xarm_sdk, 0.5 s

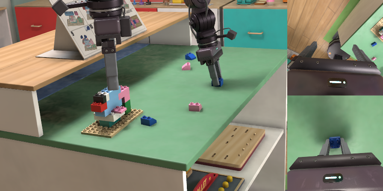R 318 -375 18, -20 5 -98, 23 97 0, 31. L 492 281 247, 0 0 -100, 26 -97 0, 110. Base. Camera 241 1167 519, 20 -92 -33, -98 -18 -8
right.set_servo_cartesian([317.8, -374.9, 17.7, -179.9, -12.0, 166.7])
right.set_gripper_position(238)
left.set_servo_cartesian([492.2, 281.2, 246.8, 179.8, -0.2, 14.9])
left.set_gripper_position(850)
base.move(0.0, 0.0, 0.0)

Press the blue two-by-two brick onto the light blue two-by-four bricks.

right.set_servo_cartesian([322.3, -370.0, 32.7, -179.8, -11.8, 165.5])
right.set_gripper_position(0)
left.set_servo_cartesian([492.4, 281.2, 246.6, 179.7, -0.2, 14.9])
